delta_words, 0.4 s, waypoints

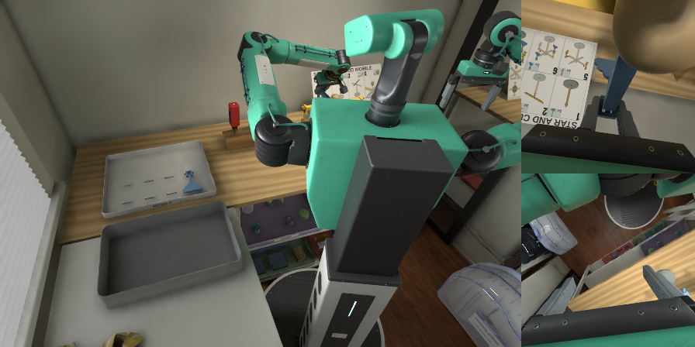R 610 422 805, 0 100 0, -100 0 9, 110. L 285 621 1289, -18 84 52, -94 0 -33, 27. Base. Camera 890, 1 66 75, 100 -2 0

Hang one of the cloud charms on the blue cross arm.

L right 1 down 4 near 2 close 27 B500500500
